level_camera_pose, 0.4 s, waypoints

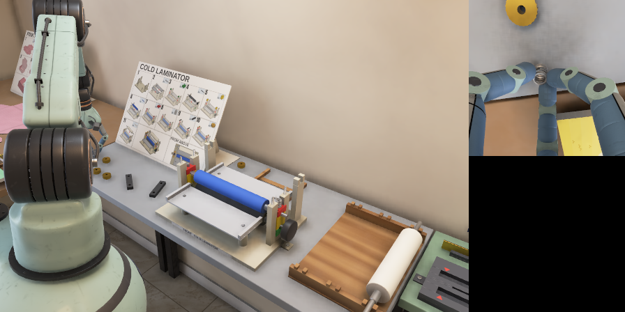R -478 613 1132, 0 100 0, -98 0 -19, 8, tips 0 -21 147, 7 4 146, -7 5 146. Base. Camera 644, 0 49 87, 100 0 0
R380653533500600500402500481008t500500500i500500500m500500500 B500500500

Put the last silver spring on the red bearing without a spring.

R406632516502600498400503507000t500508497i494496496m506495496
